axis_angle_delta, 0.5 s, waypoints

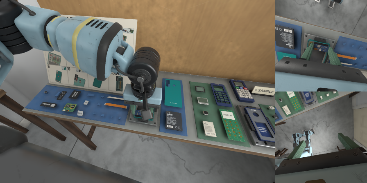R 286 -408 286, 0 0 -100, 0 -100 0, 110. L 428 67 37, 0 1 -100, -11 99 1, 49. Base. Head 16 50. Camera 215 21 415, 62 18 -77, 28 -96 0

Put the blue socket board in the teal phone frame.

right position: 0.0 0.0 0.0
left position: -0.1 0.0 -0.2; rotation: -0.88 -0.25 0.40 1.0; gripper: 4.7
base: 0.0 0.0 0.0
